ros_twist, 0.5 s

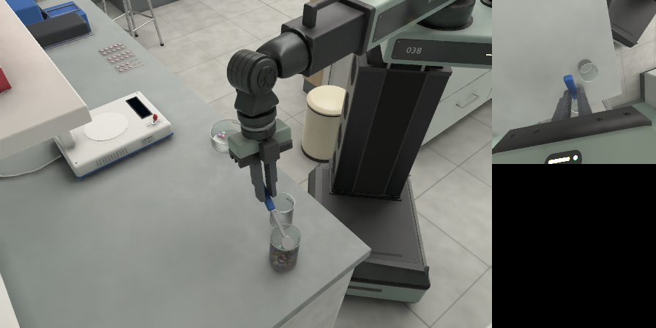R 575 -388 145, 17 13 -98, -58 81 0, 15. Camera 1092 -348 767, -68 -11 -72, -14 99 -1

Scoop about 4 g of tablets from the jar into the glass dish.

twist: {linear: {x: 0.000, y: 0.000, z: 0.014}, angular: {x: 0.00, y: 0.00, z: 0.00}}
gripper: {position: 0.000}
